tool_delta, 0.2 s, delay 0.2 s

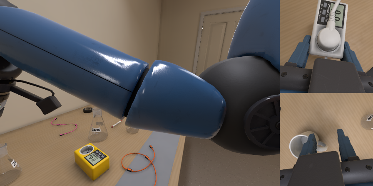R -267 162 136, -31 93 -18, -57 -3 82, 45. L -438 246 -119, -27 70 66, 93 1 37, 64. Base. Camera 324, 1 22 97, 100 -4 0

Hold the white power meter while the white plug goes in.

R443531458484502540500 L503459488534501467490 B500500500
